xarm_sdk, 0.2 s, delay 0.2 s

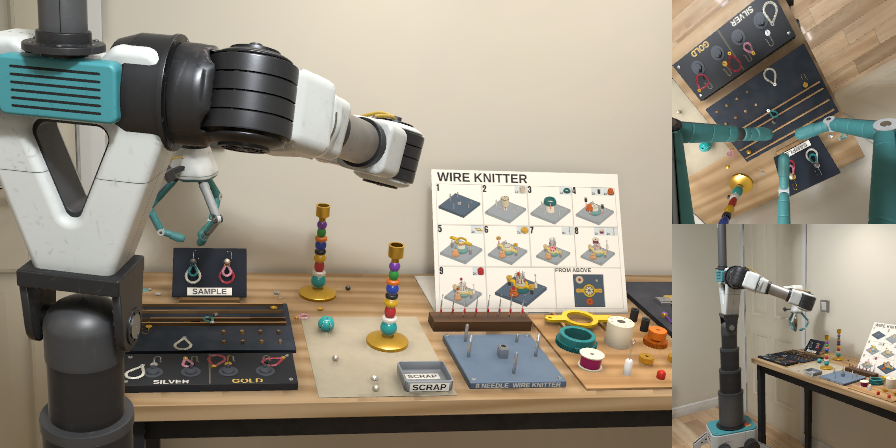R 467 -14 148, 0 -2 -100, 72 69 -1, 33, tips 0 -23 167, 20 11 167, -20 12 167. Base. Camera -911 -409 720, 94 9 -33, 12 -99 7
arm.set_servo_cartesian([467.1, -14.1, 148.2, -179.3, 0.6, 133.7])
arm.set_gripper_position(161)
arm.move_thumb(0.0, -22.6, 167.1)
arm.move_index(19.9, 11.3, 166.8)
arm.move_middle(-20.3, 11.7, 166.9)
base.move(0.0, 0.0, 0.0)

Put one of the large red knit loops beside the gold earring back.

arm.set_servo_cartesian([431.0, -60.4, 128.5, -178.8, 0.2, 139.7])
arm.set_gripper_position(164)
arm.move_thumb(0.0, -22.5, 166.8)
arm.move_index(19.9, 12.2, 167.5)
arm.move_middle(-20.4, 11.7, 167.5)
base.move(0.1, 0.1, 0.0)
